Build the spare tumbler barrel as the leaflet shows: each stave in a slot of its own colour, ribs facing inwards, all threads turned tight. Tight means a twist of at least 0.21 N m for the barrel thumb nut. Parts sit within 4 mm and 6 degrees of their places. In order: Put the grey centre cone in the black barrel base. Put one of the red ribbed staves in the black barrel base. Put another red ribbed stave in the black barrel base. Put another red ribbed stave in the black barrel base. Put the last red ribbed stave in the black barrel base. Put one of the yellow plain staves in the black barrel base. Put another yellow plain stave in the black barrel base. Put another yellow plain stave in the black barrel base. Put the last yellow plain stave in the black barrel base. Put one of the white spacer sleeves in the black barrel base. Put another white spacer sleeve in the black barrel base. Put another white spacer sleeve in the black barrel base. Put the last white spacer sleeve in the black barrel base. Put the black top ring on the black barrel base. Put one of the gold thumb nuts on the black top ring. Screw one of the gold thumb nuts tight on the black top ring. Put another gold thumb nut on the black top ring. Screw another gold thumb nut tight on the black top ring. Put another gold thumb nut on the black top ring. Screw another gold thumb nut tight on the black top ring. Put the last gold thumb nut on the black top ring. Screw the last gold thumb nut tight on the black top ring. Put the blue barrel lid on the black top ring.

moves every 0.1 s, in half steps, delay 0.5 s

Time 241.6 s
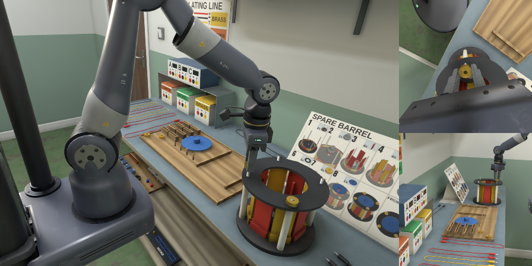C527 R537601393499600500506500600028e471490381

R500510500
R500510500498500499500
R498508499
R498506499
R498508499
R500508500
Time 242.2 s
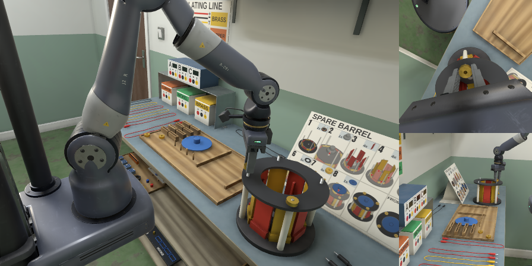C527 R536602392499600500506500600028e472491381

R500508500
R498508499
R498508499
R498506499
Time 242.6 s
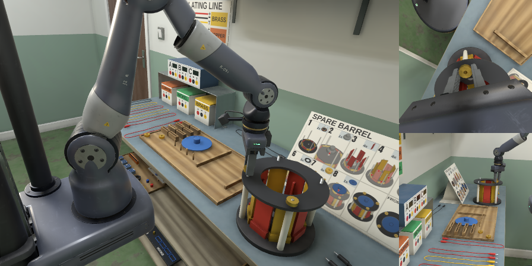C527 R537604392500600499506501600028e473491382

hold
hold
R500502500502548501500
R500502500502596501500
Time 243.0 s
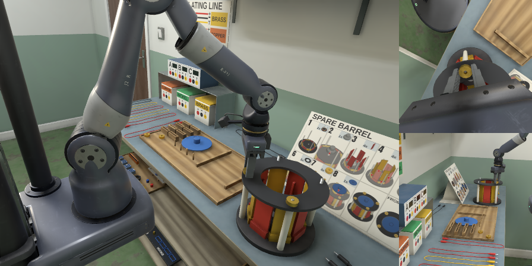C527 R536606392500600499506501600028e474492382

R500502500500614500500
R500502500500614500500
R498502499501616498500
R498502499500618500500
R498502499500618500500
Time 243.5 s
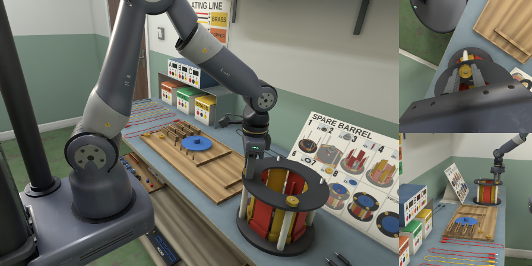C527 R537607392500600499520501598028e475492382

R498502499500618500500
R498502499500616500500
R498502499500618500500
R498502499502616501500
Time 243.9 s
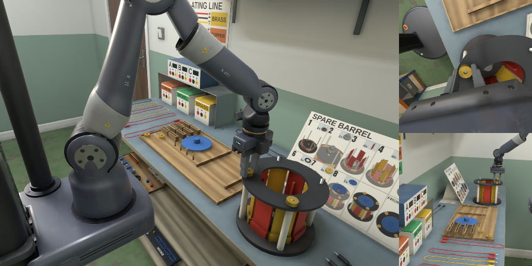C527 R537607392500600500587500550028e475492382

R497502500500616500500
R497502500500618500500
R497502500502618501500
R497502500502616501500
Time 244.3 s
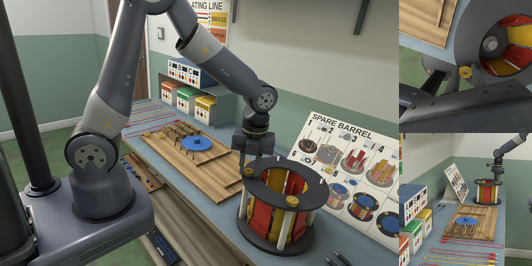C527 R537607392500600499594500465028e475492382

R497502500500616500500
R497502500500616500500
R497502500501618498500
R497502500503618500500
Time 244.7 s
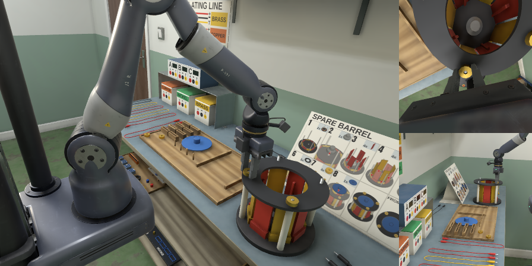C527 R537607392500600499534499406028e475492382

R497502500502618501500
R499502502502618501500
R499502502500616500500
R499502502500616500500
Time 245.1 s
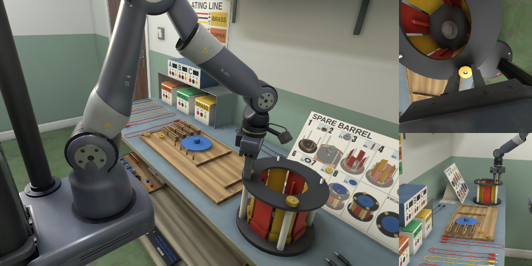C527 R537607392500600499451499413028e475492382

R499502502500616500500
R499502502500618500500
R500502500500614500500
R500500500500588500500
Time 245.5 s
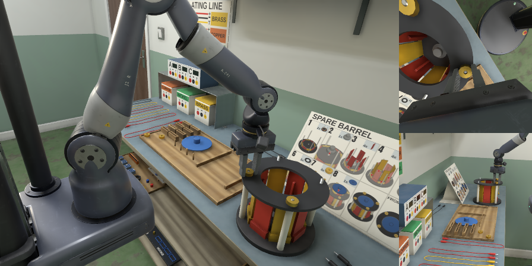C527 R537607392500600500402500482028e475492382

R500502500500558500510
R499502502501530498508
hold
R498498499500502500500
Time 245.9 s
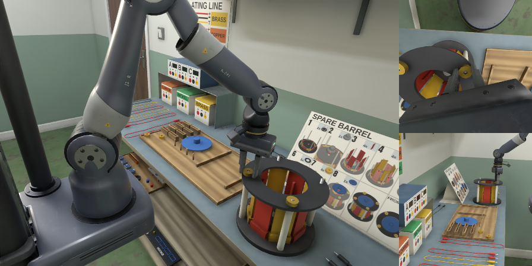C527 R537607392500600499423500563028e475492382

R500498497500492500500
R501498498500452500500
R500498500500408500500
R498500499500388500500
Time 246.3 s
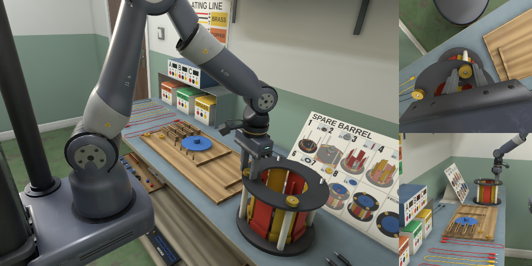C527 R537607393500600500460500592036e475492382

R498500499500386500500
R498500499500384500500
R500500500500384500500
R500498500500384500500
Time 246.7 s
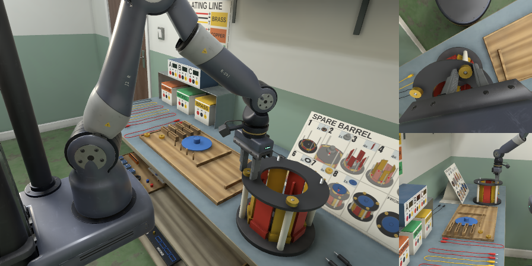C527 R537607392500600500447500585036e475492382

R500498500500384500500
R498500499500384500500
R498500499500384500500
R498500499500384500500
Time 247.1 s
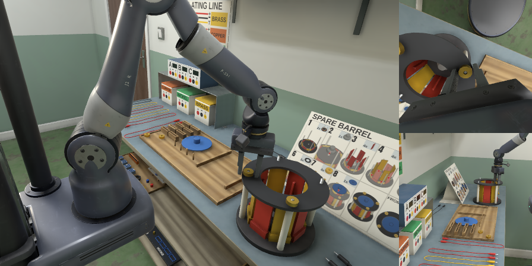C527 R536607392500600500401500516036e475492382

R500498500500384500500
R500500500500384500500
R498500499500384500500
R498500499500386500500
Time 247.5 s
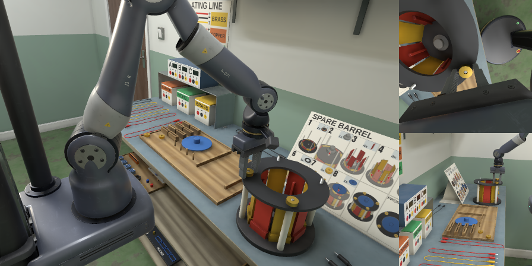C527 R537607392500600500424500435036e475492382

R498498499500384500500
R500498500500384500500
R500500500500384500500
R498500499498384499500
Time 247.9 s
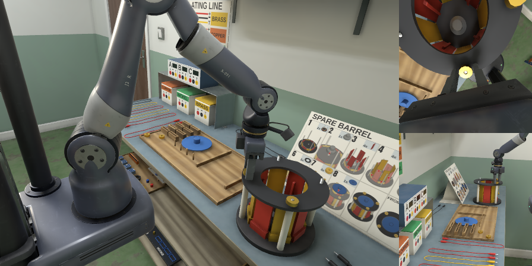C527 R537607393500600500501500400036e475492382

R498500499498384499500
R500498500500384500500
R500498500500384500500
R498500499500382500500
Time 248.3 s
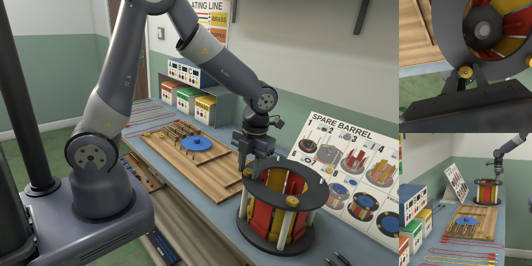C527 R536607392499600500577500436036e475492382

R498500499500382500500
R500500500500384500500
R500498500500390500500
R498498499500414500500
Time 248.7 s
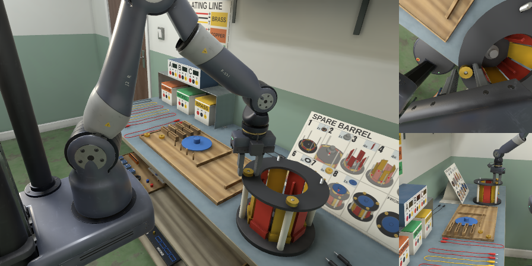C527 R536607393500600499599501517036e475492382

R498500499500442500463
R498500499500470500500
hold
hold
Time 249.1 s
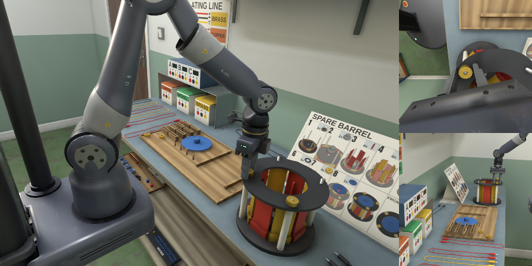C527 R536607393500600499550501587036e475492382

hold
hold
R500498500500548500500
R500500500501596498500
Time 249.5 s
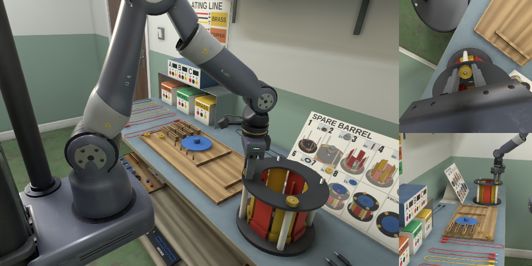C527 R536607392499600499505501600028e475492382

R500500500501614498500
R500500500500616500500
R500500500500616500500
R500500500501614498500
R498500499501616498500
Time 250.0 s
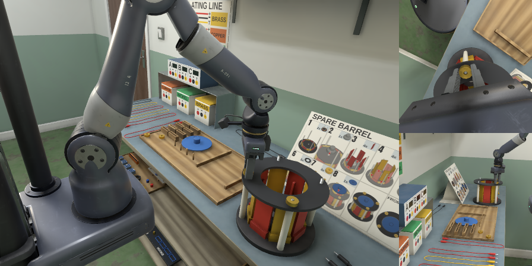C527 R536607392499600499518501598027e475492382

R498498499500618500500
R498498499500616500500
R498498499500616500500
R498498499500616500500
